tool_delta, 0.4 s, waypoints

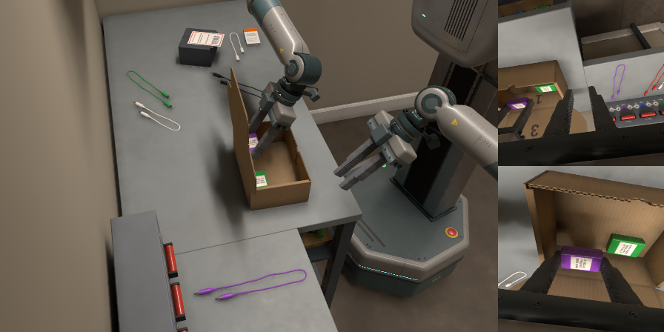R 15 907 898, -46 88 -9, 20 0 -98, 72. L 224 825 705, -63 77 -13, 20 0 -98, 29. Base. Camera 983, 0 74 67, 100 -1 0

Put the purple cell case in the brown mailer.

R525500546500500500494 L501500500 B500500500
